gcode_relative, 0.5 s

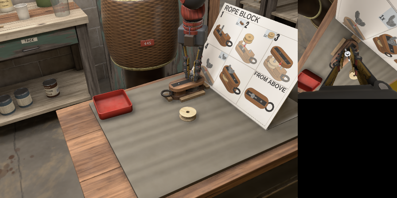R 491 121 88, 1 0 -100, 53 85 1, 20. Camera 1369 -144 621, -81 9 -57, 16 99 -7

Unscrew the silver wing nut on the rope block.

G91 G1 X-0.3 Y0.4 Z0.0 A-0.2 B0.0 C34.8 S0.0
